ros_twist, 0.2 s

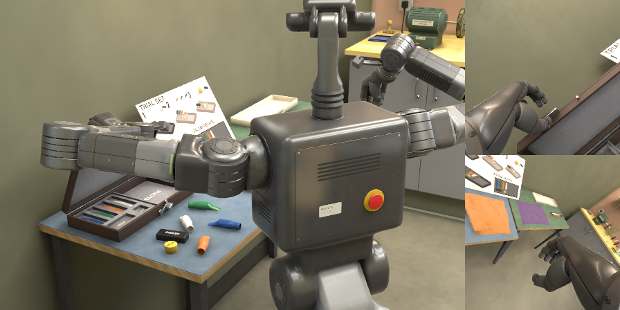R 402 -379 282, 0 0 -100, 99 -17 0, 36, tips 15 21 125, 21 72 125, 4 73 125, -12 73 122, -27 75 109. L 601 362 246, 65 26 -71, -66 -26 -70, 29, tips 15 -26 124, 23 -70 126, 7 -69 125, -10 -40 66, -21 -39 59. Base. Camera -1080 633 862, 86 -34 -37, -37 -93 -2

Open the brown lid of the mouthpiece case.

right_twist: {linear: {x: 0.000, y: 0.000, z: 0.000}, angular: {x: 0.00, y: 0.00, z: 0.00}}
right_gripper: {position: 0.036}
right_thumb: {thumb_x: 0.000, thumb_y: 0.000, thumb_z: 0.000}
right_index: {index_x: 0.000, index_y: 0.000, index_z: 0.000}
right_middle: {middle_x: 0.000, middle_y: 0.000, middle_z: 0.000}
right_ring: {ring_x: 0.000, ring_y: 0.000, ring_z: 0.000}
right_little: {little_x: 0.000, little_y: 0.000, little_z: 0.000}
left_twist: {linear: {x: 0.117, y: 0.089, z: 0.041}, angular: {x: 0.00, y: 0.00, z: 0.00}}
left_gripper: {position: 0.027}
left_thumb: {thumb_x: 0.000, thumb_y: 0.000, thumb_z: 0.000}
left_index: {index_x: 0.000, index_y: 0.000, index_z: 0.000}
left_middle: {middle_x: 0.000, middle_y: 0.000, middle_z: 0.000}
left_ring: {ring_x: 0.000, ring_y: 0.000, ring_z: 0.000}
left_little: {little_x: 0.000, little_y: 0.000, little_z: 0.000}
cmd_vel: {linear: {x: 0.000, y: 0.000}, angular: {z: 0.00}}
